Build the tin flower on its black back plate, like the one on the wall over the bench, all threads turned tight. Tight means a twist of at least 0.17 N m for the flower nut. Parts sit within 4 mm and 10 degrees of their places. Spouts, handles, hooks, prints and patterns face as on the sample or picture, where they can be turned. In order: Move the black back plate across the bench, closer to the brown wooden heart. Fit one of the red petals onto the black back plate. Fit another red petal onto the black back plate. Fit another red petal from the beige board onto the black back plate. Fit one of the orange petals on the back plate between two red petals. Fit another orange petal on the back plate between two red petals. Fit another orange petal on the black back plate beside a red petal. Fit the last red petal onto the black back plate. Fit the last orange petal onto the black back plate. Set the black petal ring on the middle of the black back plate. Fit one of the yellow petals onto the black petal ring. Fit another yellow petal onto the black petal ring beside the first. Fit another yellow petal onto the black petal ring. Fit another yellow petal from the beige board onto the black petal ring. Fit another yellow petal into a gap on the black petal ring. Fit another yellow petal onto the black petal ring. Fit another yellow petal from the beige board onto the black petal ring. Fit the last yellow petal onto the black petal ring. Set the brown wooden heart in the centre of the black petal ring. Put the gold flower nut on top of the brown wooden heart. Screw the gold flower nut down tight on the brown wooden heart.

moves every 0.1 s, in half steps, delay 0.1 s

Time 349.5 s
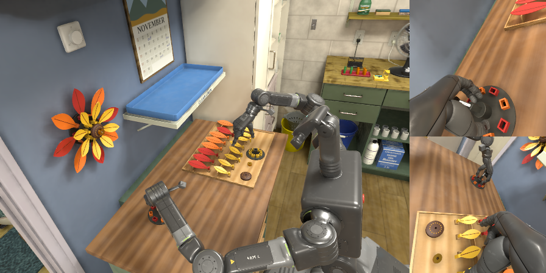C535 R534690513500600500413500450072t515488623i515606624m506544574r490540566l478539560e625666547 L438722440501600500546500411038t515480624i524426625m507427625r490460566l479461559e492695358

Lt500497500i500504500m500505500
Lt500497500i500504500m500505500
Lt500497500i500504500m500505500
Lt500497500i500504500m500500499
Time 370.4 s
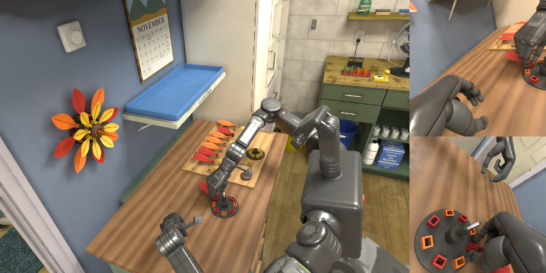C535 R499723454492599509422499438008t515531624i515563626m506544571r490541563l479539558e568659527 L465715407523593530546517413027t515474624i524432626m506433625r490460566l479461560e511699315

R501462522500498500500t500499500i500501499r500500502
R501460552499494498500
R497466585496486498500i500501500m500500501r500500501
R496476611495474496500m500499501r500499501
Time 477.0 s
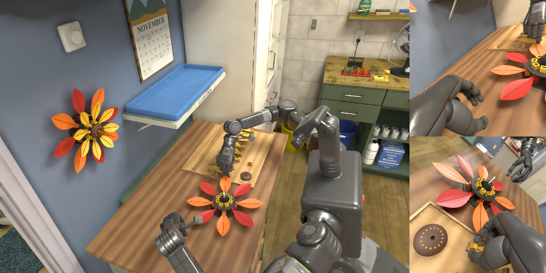C535 R515722491502600503460504408004t515533624i516561625m506544574r490540566l478539560e592671543 L465715407523593530546517413027t515474624i524432626m506433625r490460566l479461560e511699315

Rt500505500i500496500
Rt500505500i500496500
Rt500501499i500499499
Rt501505498i501495498m500500499r500500499l501500499
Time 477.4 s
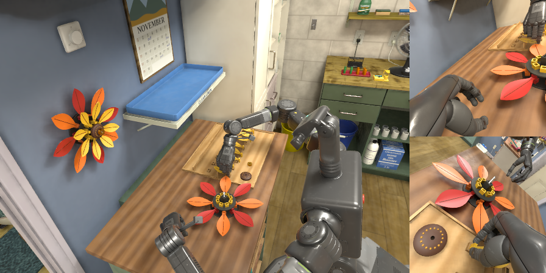C535 R515722491502600503460504408000t515536625i516558626m506544574r490540566l478539560e592671543 L465715407523593530546517413027t515474624i524432626m506433625r490460566l479461560e511699315

Rt501510496i501491496m500500497r500500497l501500497
Rt502512496i502489496
Rm500500497r500500497l501500497
Rt501510497m500500497r500500497l501501497
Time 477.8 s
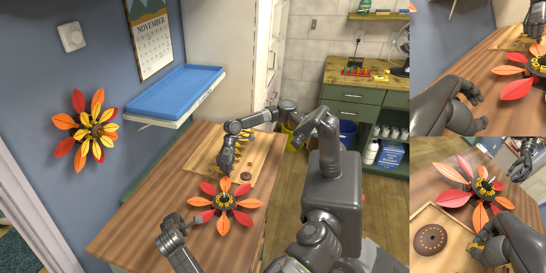C535 R515722491502600503460504408000t515537624i516557625m506544571r490540563l479539557e592671543 L465715407523593530546517413027t515474624i524432626m506433625r490460566l479461560e511699315

Rm500500497r500500497
Rm500500497r500500497l500500498
Rm500500497r500500497l500500498
hold
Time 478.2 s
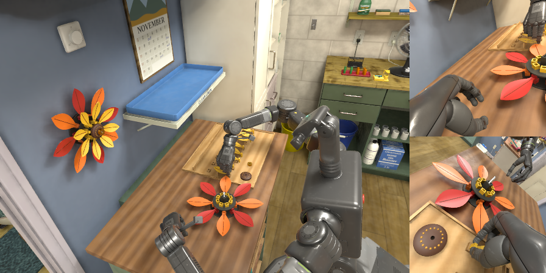C535 R515722491502600503460504408000t515537624i516557625m507544568r490540560l479540554e592671543 L465715407523593530546517413027t515474624i524432626m506433625r490460566l479461560e511699315

R503496500m500500497r500501498l500501498
R503482500
R499464496
R492450473m500501498r499501499l500501499e483472490
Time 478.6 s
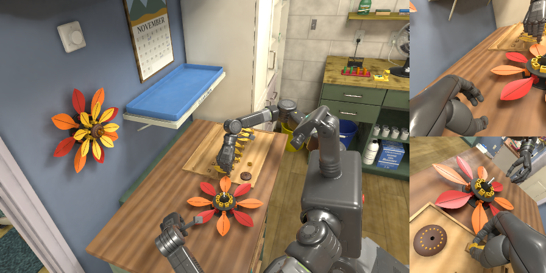C535 R515720491502600503460504408000t515537624i516557625m507544565r491541557l479541552e592670543 L465715407523593530546517413027t515474624i524432626m506433625r490460566l479461560e511699315

R485448446498502501500e467466482
R473452418498504504500e454466475
R467460400499506506500t502510497r500501499e438468464
R464468389500506507500e433468458
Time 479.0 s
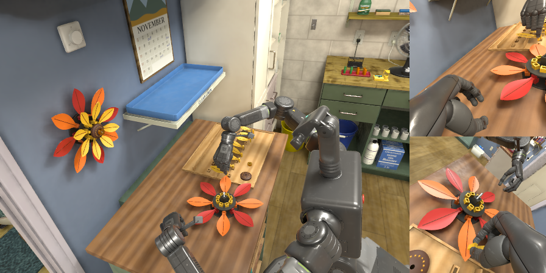C535 R510710478500600503458502409000t515537624i516557625m507545563r490542557l478541551e586664540 L465715407523593530546517413027t515474624i524432626m506433625r490460566l479461560e511699315

R465474391500506507500e435468454
R467480397498506507500e438472451
R472490413
R482500439500502503500
